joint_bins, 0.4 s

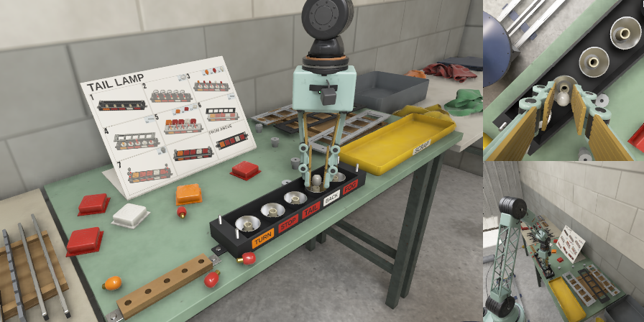R joints 8 22 129 6 29 79, 579 -55 54, 1 5 -100, 100 -4 0, 29. Torso joints 25. Base. Camera 606 619 444, 19 -86 -46, -98 -19 -5

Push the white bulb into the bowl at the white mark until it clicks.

125 128 128 118 128 140 42 128 128 128 128
